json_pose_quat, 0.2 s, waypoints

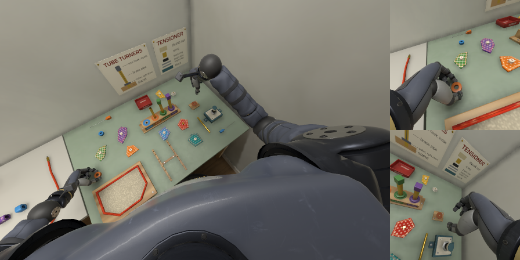R 540 -175 1013, 0 0 -100, 100 0 0, 20, tips 15 23 124, 15 71 126, 6 43 74, -10 40 66, -22 39 59. L 349 417 815, 13 -40 -90, -95 -32 0, 15, tips 16 -25 124, 16 -66 125, 7 -44 71, -10 -40 63, -21 -39 57. Base. Camera 108 -21 1498, 41 -14 -90, -33 -94 0
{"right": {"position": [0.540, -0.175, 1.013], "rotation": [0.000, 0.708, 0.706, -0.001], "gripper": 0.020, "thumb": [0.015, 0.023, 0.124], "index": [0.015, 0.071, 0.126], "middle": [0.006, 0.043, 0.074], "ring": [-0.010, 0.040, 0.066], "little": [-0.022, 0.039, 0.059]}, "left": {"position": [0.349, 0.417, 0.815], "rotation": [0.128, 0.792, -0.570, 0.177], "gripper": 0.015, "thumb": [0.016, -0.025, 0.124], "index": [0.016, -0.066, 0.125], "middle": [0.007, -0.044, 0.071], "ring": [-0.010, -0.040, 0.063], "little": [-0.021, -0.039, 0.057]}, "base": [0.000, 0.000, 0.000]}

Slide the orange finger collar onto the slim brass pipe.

{"right": {"thumb": [0.016, 0.022, 0.124], "middle": [0.006, 0.044, 0.074], "little": [-0.021, 0.039, 0.059]}, "left": {"position": [0.349, 0.417, 0.823], "gripper": 0.000, "thumb": [0.016, -0.033, 0.122], "index": [0.017, -0.057, 0.123], "middle": [0.007, -0.044, 0.069], "ring": [-0.010, -0.040, 0.060], "little": [-0.021, -0.040, 0.055]}, "base": [0.000, 0.000, -0.001]}
